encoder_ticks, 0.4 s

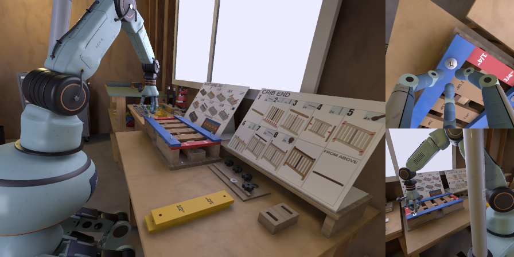R joints -48 22 100 -11 51 53, 321 365 131, 1 1 -100, 100 2 1, 21, tips 0 -19 146, 16 9 147, -16 9 147. Torso joints 158. Base. Camera 81 -641 340, 45 85 -28, 89 -45 8
1503,2298,3182,1926,2625,2652,21,0,-19,146,16,9,147,-16,9,147,158,0,0,2048

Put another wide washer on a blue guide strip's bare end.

1622,2225,3277,1944,2592,2508,22,0,-19,147,16,9,146,-16,9,146,158,0,0,2048
